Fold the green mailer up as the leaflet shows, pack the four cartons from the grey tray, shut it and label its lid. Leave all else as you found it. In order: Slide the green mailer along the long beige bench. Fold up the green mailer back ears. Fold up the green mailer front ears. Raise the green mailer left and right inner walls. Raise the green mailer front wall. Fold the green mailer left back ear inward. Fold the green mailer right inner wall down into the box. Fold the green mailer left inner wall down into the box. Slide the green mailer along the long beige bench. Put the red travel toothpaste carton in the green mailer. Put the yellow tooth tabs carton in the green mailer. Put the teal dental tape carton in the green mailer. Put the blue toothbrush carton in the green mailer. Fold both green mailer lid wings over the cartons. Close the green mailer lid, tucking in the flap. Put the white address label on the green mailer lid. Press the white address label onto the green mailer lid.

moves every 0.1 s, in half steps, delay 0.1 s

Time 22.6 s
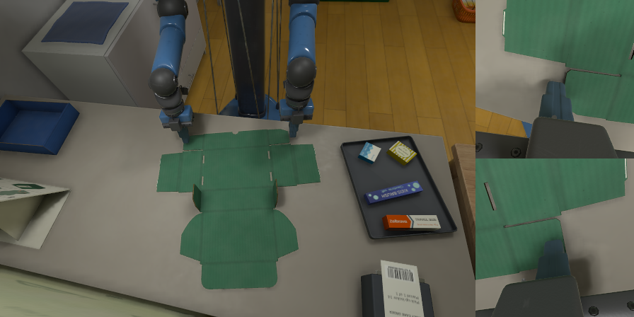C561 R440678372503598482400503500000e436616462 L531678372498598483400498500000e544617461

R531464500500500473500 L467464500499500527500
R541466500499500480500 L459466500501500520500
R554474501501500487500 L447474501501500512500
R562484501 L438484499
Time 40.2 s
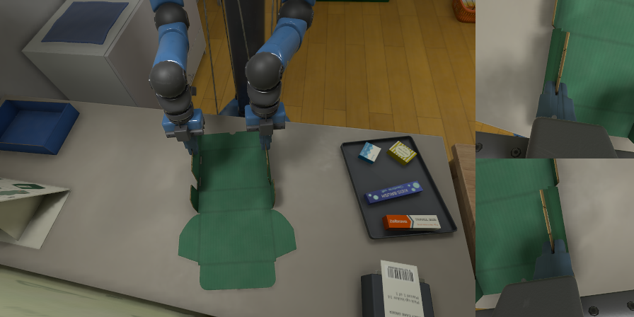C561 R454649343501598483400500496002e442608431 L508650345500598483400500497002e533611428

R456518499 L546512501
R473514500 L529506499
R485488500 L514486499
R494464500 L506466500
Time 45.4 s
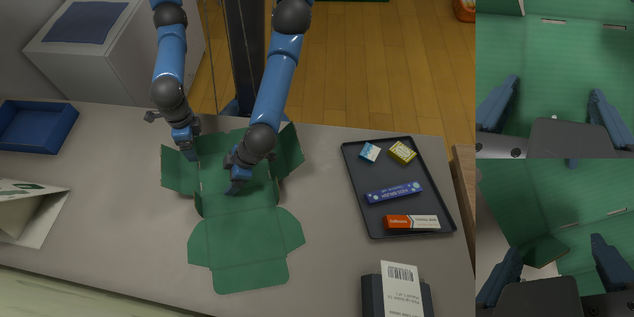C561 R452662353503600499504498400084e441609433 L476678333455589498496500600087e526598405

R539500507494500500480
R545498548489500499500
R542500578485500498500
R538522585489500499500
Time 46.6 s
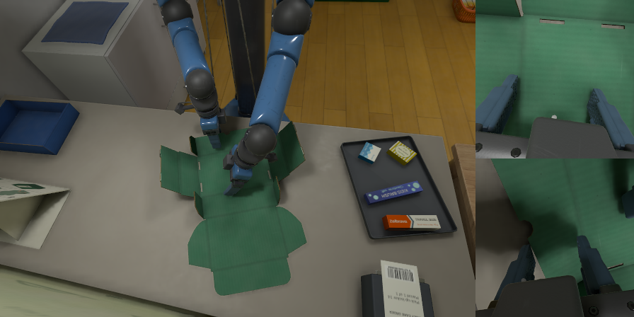C561 R468674369503600491504491400053e442614450 L476678333455589498496500600087e526599405

R499476480498502500484
R501482479
R501490479502500500485
R500496484503500497500
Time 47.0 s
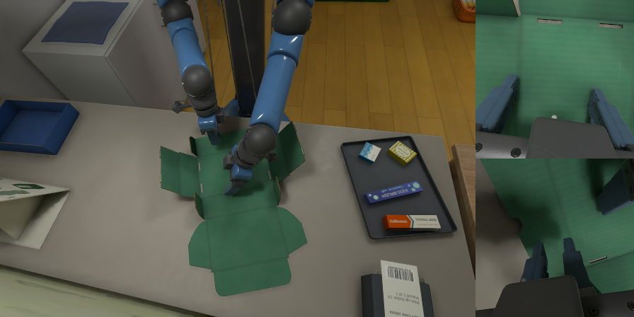C561 R468669364504599490503490401022e443613446 L476678333455589498496500600087e526599405

R499498486505500497500
R498502492512500499500
R499502496514500499500
R500502498508500500500
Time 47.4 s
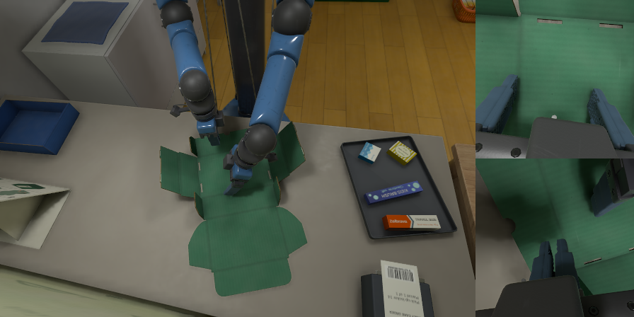C561 R468668362505600495503495400008e444612441 L476678333455589498496500600087e526599405

hold
R500500498
hold
hold
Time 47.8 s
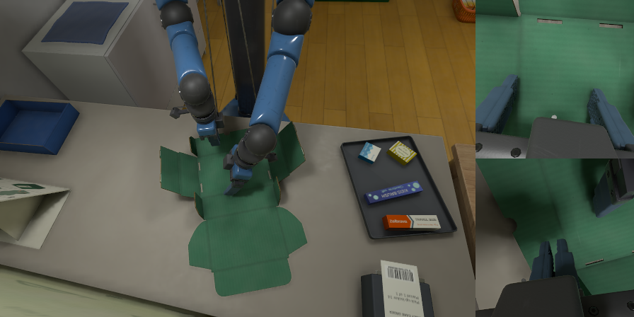C561 R468668362505600499503499400008e444611439 L476678333455589498496500600087e526599405

hold
R499504496
hold
hold
hold
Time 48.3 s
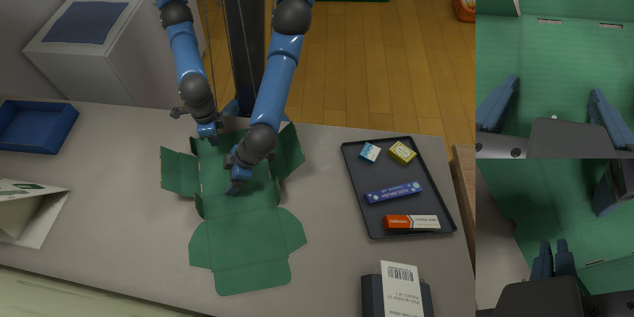C561 R468668362505600499503499400008e444611439 L476678333455589498496500600087e526599405

R493492489496492499540 L498514509
R489482482491486498540 L498506509
R487462483489484499540 L498498509
R480444486489484499540 L500488506
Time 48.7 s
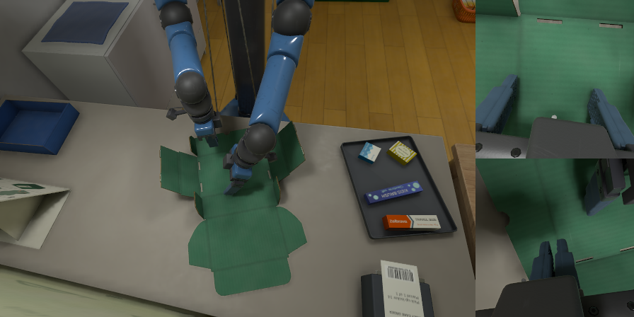C561 R467666360506600496508495400008e444611440 L476678334455589498496500600087e527600406

R453454503496490501540 L500480502
R429474520505496505540 L500480502
R424490525509500504536
R435498520507502502500
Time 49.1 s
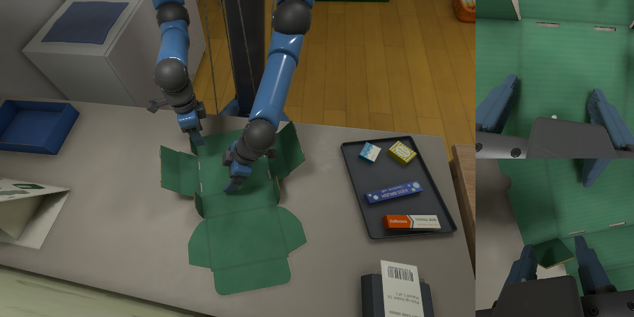C561 R457657360505600493517493402048e441612442 L476675334455589498497500600088e527601408

R464502511505500503500
R490500502
hold
hold
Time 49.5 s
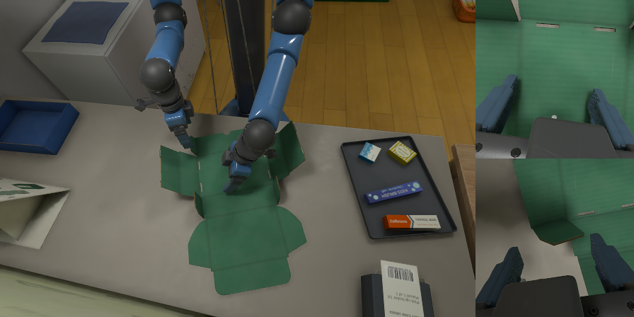C561 R448657363504600497517497401083e439613443 L476675334455589499497500600088e527601408

L500498500
hold
hold
hold
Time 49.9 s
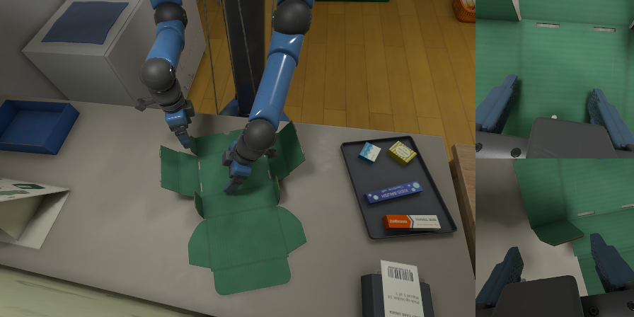C561 R448657363504600497516497401083e439613443 L476675334455589499497500600088e527601408

R500500500
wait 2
R500500502
R501498504
hold
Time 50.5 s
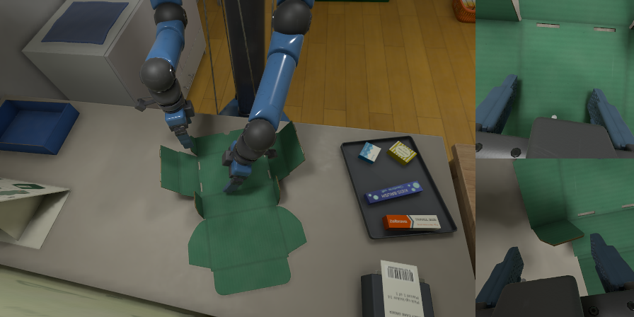C561 R448657363504600497516497401083e439613443 L476675334455589499497500600088e527601408

hold
hold
R499500496 L501500496500494500500
R500500492 L503500489500486500500
R499500488 L504500484500482500500
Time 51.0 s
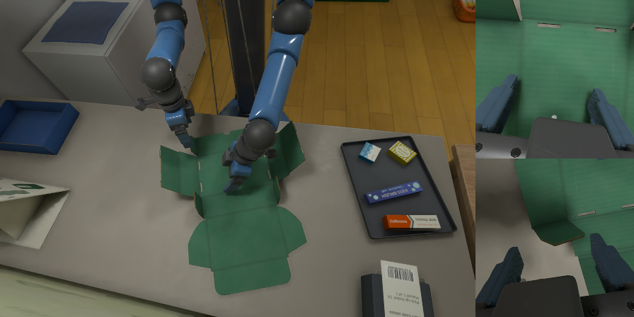C561 R448656363504600497516497401083e439613443 L476675334455589498495500600088e527601408

R499502488 L502500485500484500500
R500520494 L502508491500490500500
R501542498 L501516498
R500552498 L500520500
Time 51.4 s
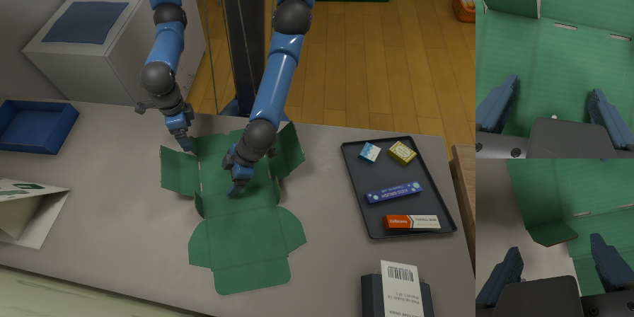C561 R448658360504600497516497401083e439612441 L477676331456589493484500599088e527601408

R501548496 L499520502
R503528487 L499520504
R505506478 L500522506
R503492472 L500522508
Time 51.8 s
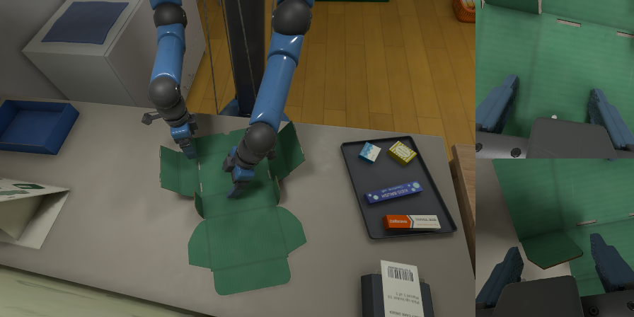C561 R448668360504600498517497401083e439612440 L477678331455589492483500599087e527600407

R503484464 L499522511
R507482453
R511482444
R512490441
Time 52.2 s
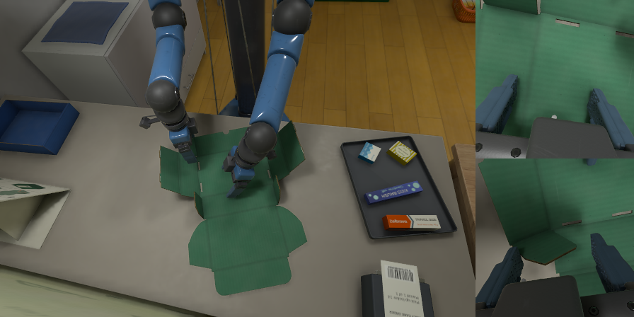C561 R450664353504600499516498401084e440609433 L477678331455589492483500599087e527600407

R516496447
R525496477
R537494516496500499480
R534492555491500498500
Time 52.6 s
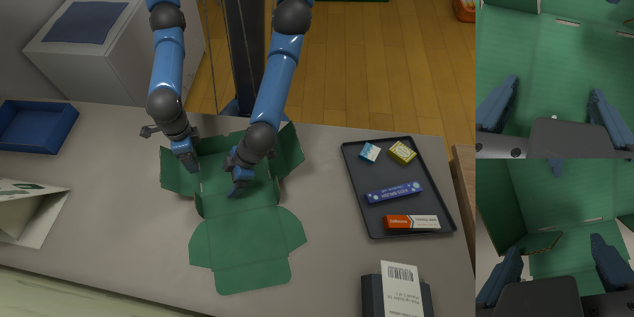C561 R453662345504600498517498401084e442605425 L477678331455589492483500599087e527600407

R529496583487500497500
R527520590
R524548579498500499500
R518568549
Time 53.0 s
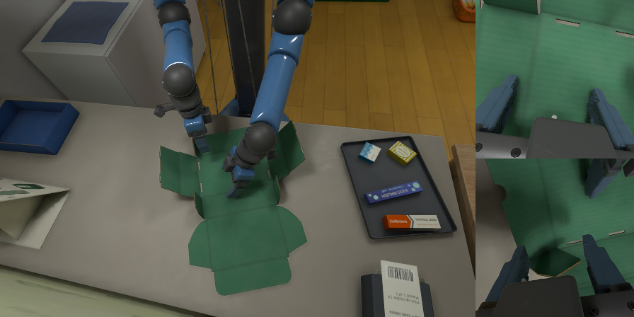C561 R460661358505600491516491402066e442613444 L477678331455589492483500599087e527600407

R511572520
R506544490
R505510470500500500488
R503488472
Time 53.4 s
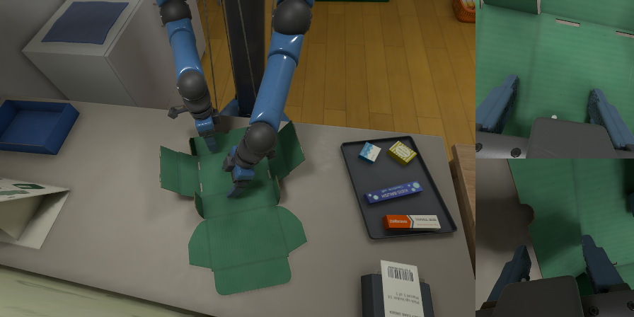C561 R464675368505599491516490402064e441614449 L477678331455589492483500599087e527600407

R500478484500500500474
R502474483
R501474481500500500460
R503480472500500498472
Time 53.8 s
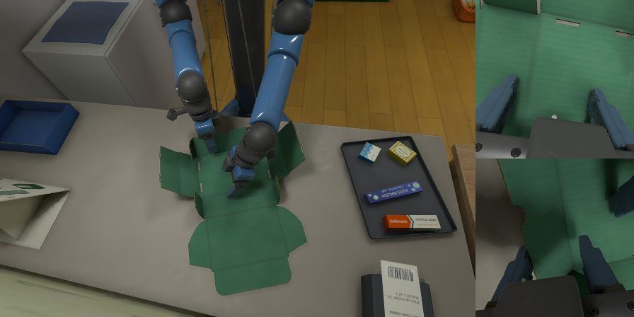C561 R464672364505600491517491402057e442613446 L477678331455589492483500599087e527600407

R503490472500502498473
R501498479502500500500
R500500484506500499500
R500502490512500499500
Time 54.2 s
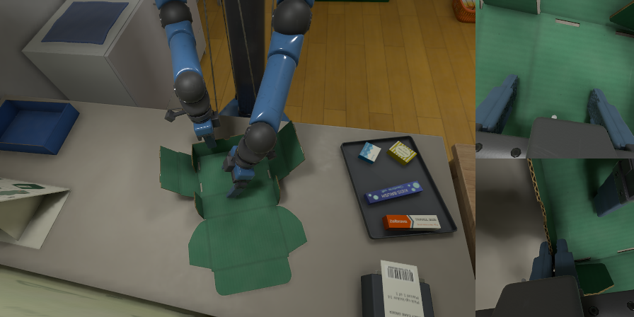C561 R465668359505600492517491402007e443612441 L477678331455589492483500599087e527600407

R498502492513500501500
R499500494509500502500
hold
R499500496
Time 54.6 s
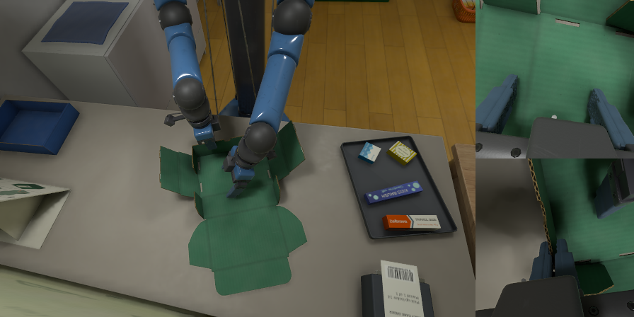C561 R465668359505600500517499401007e444610436 L477678331455589492483500599087e527600407

hold
R499500496500500500493
R498500499
hold
R498500499 L499520504
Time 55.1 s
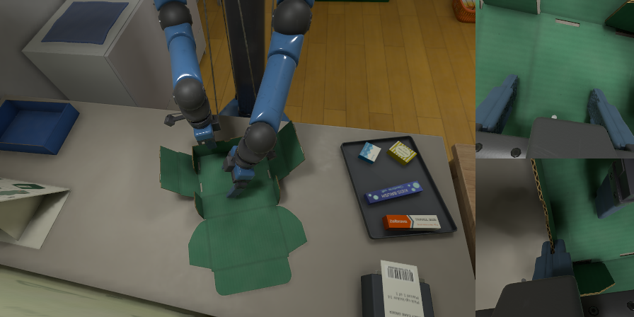C561 R465668359505600500517499401003e444610436 L477678331455589492483500599087e527600407

L502516501
L511502503501500496500
R498502499 L526482506502500491500
R498506499502500500500 L541454506503502487500
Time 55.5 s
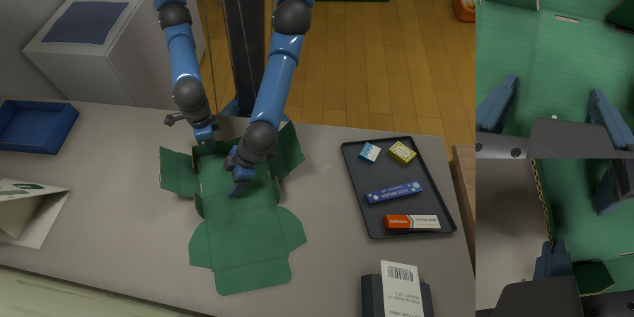C561 R465668358505600499517499401002e444610437 L478678332457590493483500599088e527601408

R500510502 L551432508502500483500
R501514504 L556426509503500481500
R501518504 L559432504505500478493
L568456483506500474500
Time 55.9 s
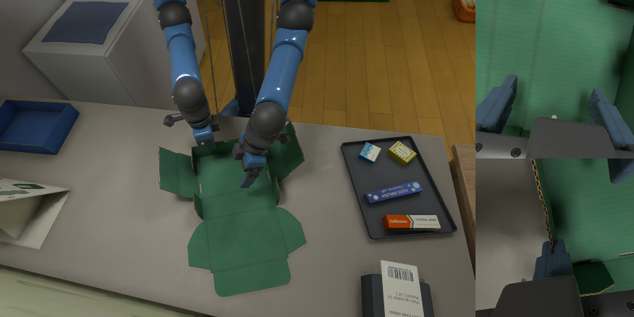C561 R465668358505600499517498401002e444610436 L490663333469595494483500599088e530604413

L579482462507500469500
L582498450506500467500
L580512449505500470500
L559540463502500477500
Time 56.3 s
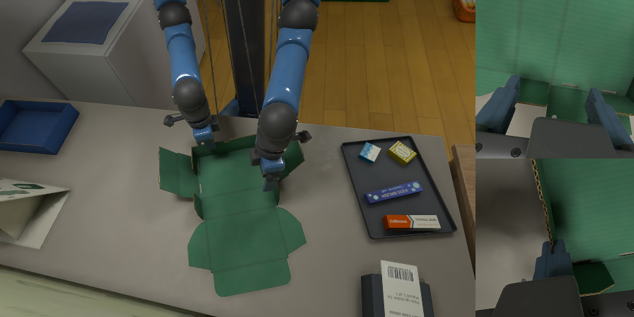C561 R465668358505600499517498401002e444610436 L507659325491600499483500599081e531600405

L532566478502500485500
L514566488
R501518504502500500500 L503550497
L498528509
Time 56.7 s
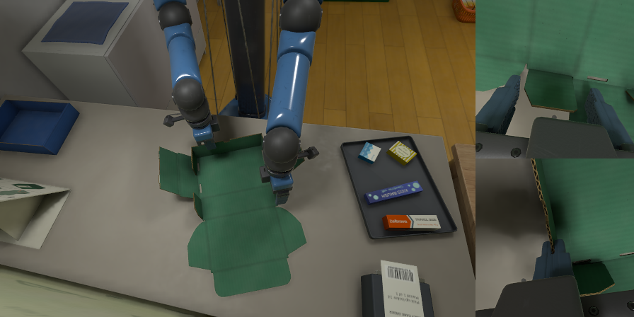C561 R465668358505600499517498401002e444610436 L513670321500600501483500599081e530593396

L496508516
L496500517
L497500521
L497496519
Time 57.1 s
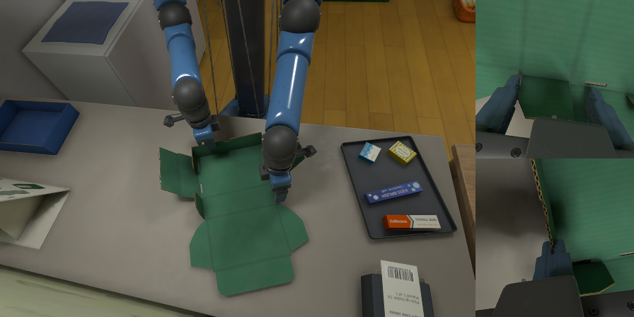C561 R465668358505600499519498402002e444610436 L513673324500600499483501599081e530595399

L496490517
L496480526
L497474536504500501500
L495474545506500500500
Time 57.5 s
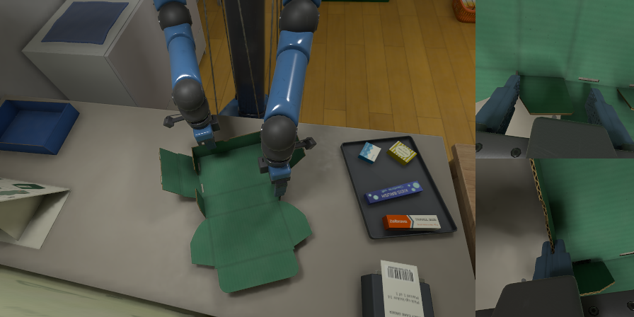C561 R465668358505600500520499402002e444610436 L513669328500600498483502599082e531599405

L492476549511500501500
R500518500 L488484552513500501500
L484492553511500501500
L484500551511500501500
